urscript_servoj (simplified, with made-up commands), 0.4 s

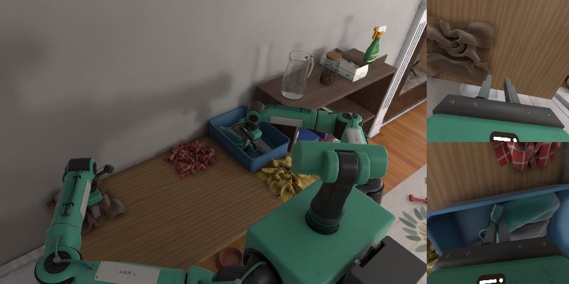R joints 78 53 -86 86 77 -74 125, 684 -375 77, 19 1 -98, 98 -2 19, 7. L joints 92 48 -96 80 92 -85 -58, 680 358 146, 0 0 -100, -100 0 0, 29. Torso joints 658. Base. Camera -157 535 1158, 57 -49 -66, -62 -78 4
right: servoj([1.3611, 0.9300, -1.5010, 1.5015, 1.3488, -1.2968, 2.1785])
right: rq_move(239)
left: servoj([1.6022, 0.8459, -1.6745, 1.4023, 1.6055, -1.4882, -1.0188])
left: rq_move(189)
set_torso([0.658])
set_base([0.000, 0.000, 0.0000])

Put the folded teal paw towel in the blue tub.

right: servoj([1.3527, 0.9512, -1.5316, 1.5375, 1.3678, -1.2999, 2.1933])
right: rq_move(245)
left: servoj([1.6037, 0.8460, -1.6741, 1.4027, 1.6058, -1.4895, -1.0186])
set_torso([0.657])
